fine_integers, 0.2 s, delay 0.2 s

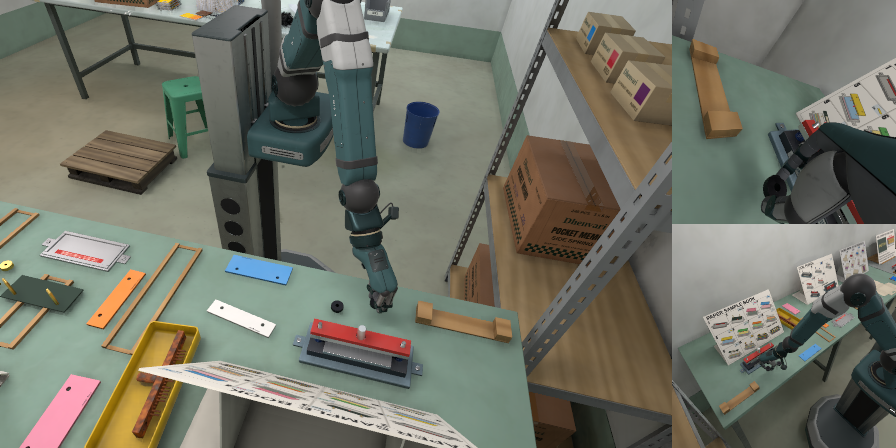R 371 -429 50, -1 0 -100, 57 -82 0, 11, tips 15 28 124, 15 65 125, 6 44 64. Base. Camera 352 -946 740, -12 72 -68, 97 22 7
37104,-42943,5036,-29972,-9346,81,1150,1537,2797,12439,1496,6470,12538,638,4424,6376,0,0,0

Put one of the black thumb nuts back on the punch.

37350,-43331,8426,-29975,-9343,83,0,1623,4032,12122,1666,5237,12214,632,4421,6301,-3,0,0
